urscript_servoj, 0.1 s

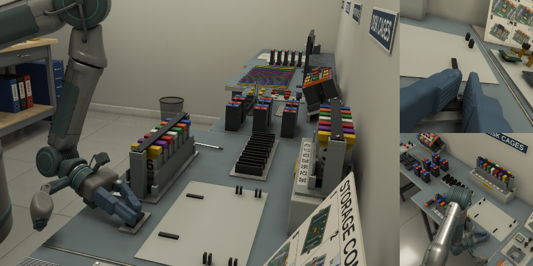R joints -39 64 136 -142 89 12, 495 183 886, 96 -1 -28, -1 -100 1, 8. Torso joints 251. Base. Camera 1000 -356 1343, -50 80 -34, 84 54 2
servoj([-0.6884, 1.1094, 2.3767, -2.4729, 1.5547, 0.2136])
rq_move(232)
set_torso([0.251])
set_base([0.000, 0.000, 0.0000])

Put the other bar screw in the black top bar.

servoj([-0.6872, 1.1066, 2.3774, -2.4744, 1.5526, 0.2119])
rq_move(231)
set_base([0.000, 0.000, -0.0001])
